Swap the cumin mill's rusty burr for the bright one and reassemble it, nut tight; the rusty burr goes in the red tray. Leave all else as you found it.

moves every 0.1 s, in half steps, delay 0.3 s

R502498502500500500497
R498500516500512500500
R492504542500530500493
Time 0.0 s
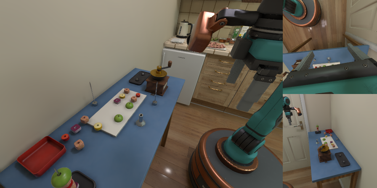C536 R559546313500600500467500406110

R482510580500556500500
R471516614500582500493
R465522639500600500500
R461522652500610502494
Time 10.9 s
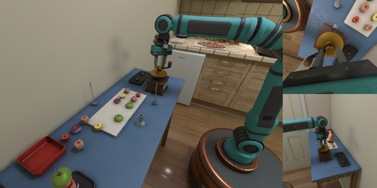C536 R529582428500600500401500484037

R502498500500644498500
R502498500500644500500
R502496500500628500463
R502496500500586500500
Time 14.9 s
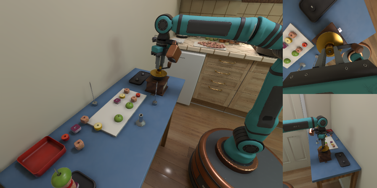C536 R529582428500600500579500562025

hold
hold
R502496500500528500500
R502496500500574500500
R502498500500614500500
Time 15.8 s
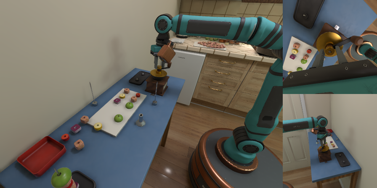C536 R529582428500600500597500525037

R502498500500646502500
R502496498500646502500
R502496498500646500500
R502498498500646500500
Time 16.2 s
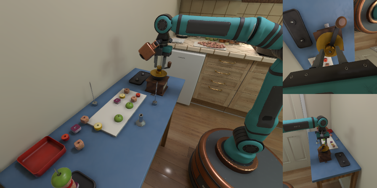C536 R529582428500600500584500446037

R502498500502646500500
R502498500502646500500
R502498500502646500500
R502498500500646500500
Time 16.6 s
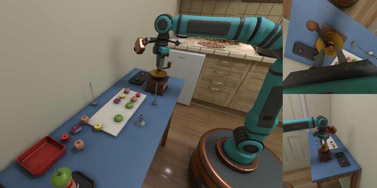C536 R529582428500600499517499401037

R502498500500646500500
R502498500500646500500
R502498498502646500500
R502498498502646500500
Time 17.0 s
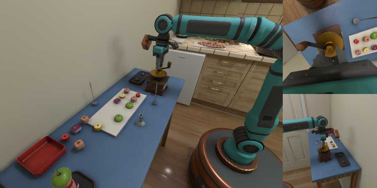C536 R529582428500600500439500421037

R502496498500646500500
R502496500500646500500
R502498500500646500500
R502498500500644498500
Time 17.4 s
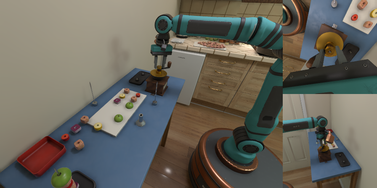C536 R529582428500600500400500492037

R502498500500644498500
R502498500500646500500
R502498500500646500463
R502498500500618500500
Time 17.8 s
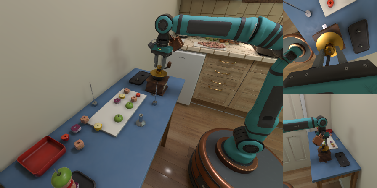C536 R529582428500600500427500568037

R502496500498572500500
hold
hold
R502496500500474500500
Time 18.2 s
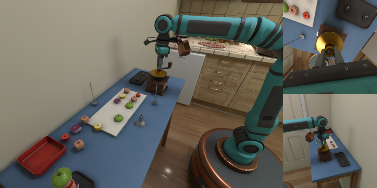C536 R529582428500600500493500600027

R502496500500430500500
R502496500500390500500
R502496500500368500500
R502496500500362500500
